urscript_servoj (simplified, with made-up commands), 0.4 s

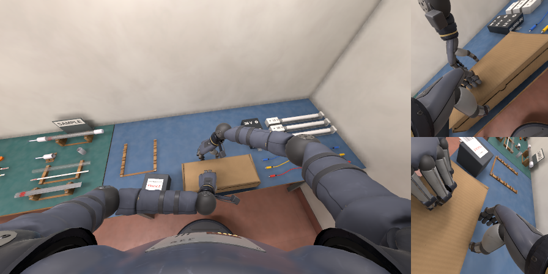R joints 56 14 -95 59 -92 47 129, 496 -22 847, -3 -23 -97, -2 97 -23, 59, tips 15 10 125, 21 84 125, 4 84 125, -13 85 122, -27 87 109. L joints 28 18 -93 103 -14 -81 94, 338 -31 872, 6 -6 -100, -100 6 -6, 58, tips 15 -10 124, 21 -84 125, 4 -82 125, -13 -84 121, -27 -87 110. Torso joints 893. Base. Head 0 56. Camera 121 1 1593, 57 0 -82, 0 -100 0
right: servoj([0.9715, 0.2390, -1.6519, 1.0244, -1.6098, 0.8205, 2.2518])
right: rq_move(98)
right: set_thumb([0.015, 0.010, 0.125])
right: set_index([0.021, 0.084, 0.125])
right: set_middle([0.004, 0.084, 0.125])
right: set_ring([-0.013, 0.085, 0.122])
right: set_little([-0.027, 0.087, 0.109])
left: servoj([0.4816, 0.3110, -1.6259, 1.7922, -0.2451, -1.4183, 1.6329])
left: rq_move(101)
left: set_thumb([0.015, -0.010, 0.124])
left: set_index([0.021, -0.084, 0.125])
left: set_middle([0.004, -0.082, 0.125])
left: set_ring([-0.013, -0.084, 0.121])
left: set_little([-0.027, -0.087, 0.110])
set_torso([0.893])
set_base([0.000, 0.000, 0.0000])
set_head([0.0008, 0.9700])

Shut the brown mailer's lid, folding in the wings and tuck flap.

right: servoj([0.9702, 0.2375, -1.6511, 1.0205, -1.6080, 0.8202, 2.2472])
right: rq_move(99)
right: set_thumb([0.014, 0.010, 0.124])
right: set_ring([-0.013, 0.084, 0.122])
right: set_little([-0.027, 0.086, 0.109])
left: servoj([0.4575, 0.3140, -1.6584, 1.8057, -0.3619, -1.4394, 1.6726])
left: rq_move(98)
left: set_index([0.021, -0.083, 0.126])
left: set_middle([0.004, -0.083, 0.126])
left: set_ring([-0.013, -0.085, 0.121])
set_base([0.000, 0.000, 0.0001])
set_head([0.0014, 0.9683])
